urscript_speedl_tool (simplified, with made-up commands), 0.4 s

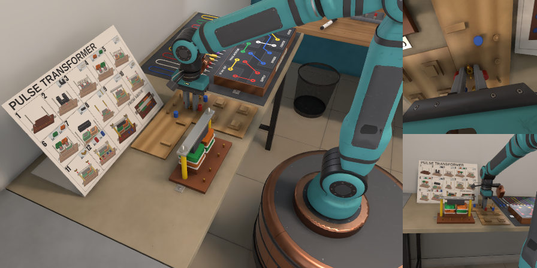R -37 713 854, 0 100 0, -91 0 42, 19. Camera 726, 0 70 71, 100 0 0

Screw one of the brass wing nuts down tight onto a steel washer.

speedl(in_tool([-0.001, 0.000, 0.000, 0.01, 0.00, 0.00]), a=5)
rq_move(255)
